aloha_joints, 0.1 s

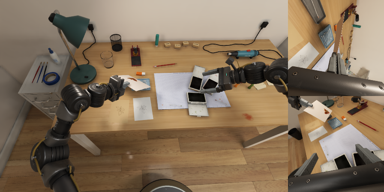R joints 90 37 -63 78 -69 18 -112, 665 -160 920, 27 74 -61, 94 -35 0, 110. L joints 73 44 -41 98 -70 -15 1, 679 235 908, 66 -52 -54, 43 -33 84, 2. Torso joints 503. Camera 226 178 1489, 54 -4 -84, -5 -100 1
[1.267, 0.772, -0.720, 1.713, -1.214, -0.263, 0.013, 0.01, 1.564, 0.647, -1.095, 1.367, -1.205, 0.307, -1.951, 1.00, 0.503]

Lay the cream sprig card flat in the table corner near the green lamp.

[1.243, 0.870, -0.696, 1.829, -1.242, -0.357, 0.171, 0.00, 1.564, 0.647, -1.095, 1.367, -1.205, 0.306, -1.951, 1.00, 0.503]
